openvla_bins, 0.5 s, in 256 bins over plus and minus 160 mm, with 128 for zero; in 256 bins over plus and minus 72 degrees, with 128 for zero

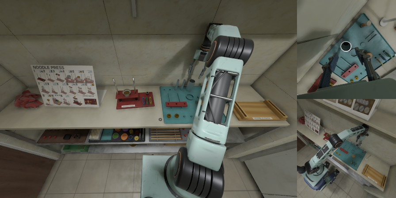R 349 -185 746, 0 66 75, 86 39 -34, 67. Base. Camera 616, 0 -65 -76

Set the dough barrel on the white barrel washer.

131 138 142 128 128 128 123 128 128 128
